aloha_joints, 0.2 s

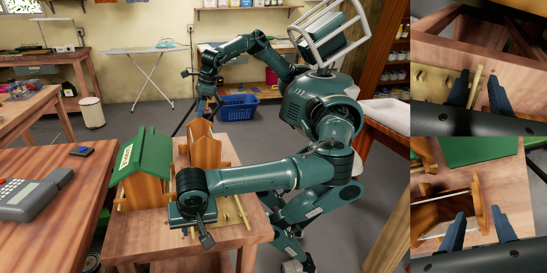R joints 133 -10 -122 62 -45 72 -136, 509 97 196, 25 6 -97, 24 -97 0, 40. L joints 111 67 -118 58 -64 87 -88, 484 534 50, 6 -25 -97, 97 24 0, 30. Torso joints 265. Base. Camera 412 920 560, 8 -86 -50, -100 -8 -2
[1.943, 1.172, -2.060, 1.010, -1.110, 1.516, -1.541, 0.27, 2.317, -0.176, -2.127, 1.088, -0.785, 1.256, -2.370, 0.36, 0.265, 0.000, 0.000, 0.000]

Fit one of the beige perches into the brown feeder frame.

[1.936, 1.172, -2.060, 1.012, -1.110, 1.509, -1.542, 0.27, 2.313, -0.176, -2.130, 1.096, -0.789, 1.247, -2.366, 0.36, 0.265, 0.000, 0.000, 0.000]
